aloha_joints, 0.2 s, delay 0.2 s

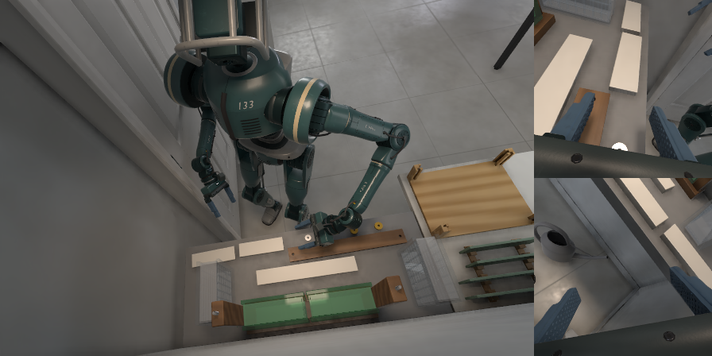R joints -27 18 -18 121 -144 50 -91, 292 -73 46, 42 60 -68, 83 5 56, 110. L joints -43 43 9 112 -78 43 -84, 284 271 73, 47 -68 -56, -83 -56 0, 68. Torso joints 489. Base. Camera 527 437 1076, -36 -34 -87, -46 88 -16
[-0.749, 0.755, 0.165, 1.956, -1.369, 0.758, -1.460, 0.62, -0.478, 0.316, -0.317, 2.109, -2.521, 0.872, -1.585, 1.00, 0.489, 0.000, 0.000, 0.000]

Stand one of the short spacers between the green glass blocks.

[-0.650, 0.731, 0.041, 1.911, -1.439, 0.712, -1.433, 0.62, -0.477, 0.315, -0.317, 2.109, -2.521, 0.872, -1.585, 1.00, 0.489, 0.000, 0.000, 0.000]
